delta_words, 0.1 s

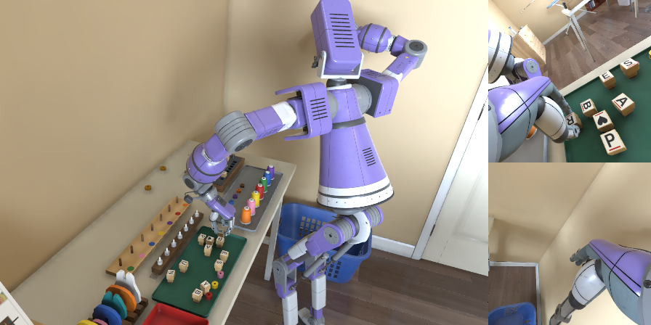R 421 452 1816, 0 100 0, -59 0 80, 96, tips 15 -12 123, 21 106 124, 4 106 125, -13 107 122. L -11 854 1024, 0 100 0, -97 0 23, 9, tips 15 -28 124, 16 -60 125, 6 -44 73, -10 -40 64. Base. Camera 893, 4 48 87, 100 -8 0

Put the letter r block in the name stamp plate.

L close 9t502482495i503515494m500500497r500500497 B500500500
